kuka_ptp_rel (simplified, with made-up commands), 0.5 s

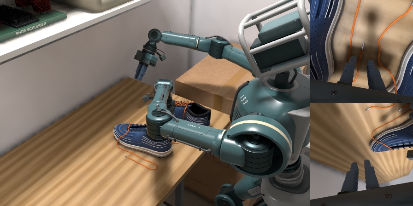R joints 89 33 -79 50 114 -78 -49, 648 -196 198, 17 58 -80, -91 41 10, 14. L joints 85 -3 -97 69 86 -84 -116, 465 -79 46, 1 4 -100, -15 -99 -4, 24. Torso joints 370. Base. Camera 24 884 919, 37 -73 -57, -90 -43 -3

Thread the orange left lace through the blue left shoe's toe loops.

L: PTP_REL {A1 -1.64, A2 0.09, A3 -0.82, A4 -0.41, A5 -1.23, A6 1.26, A7 0.30}
L: GRIP(12.4)
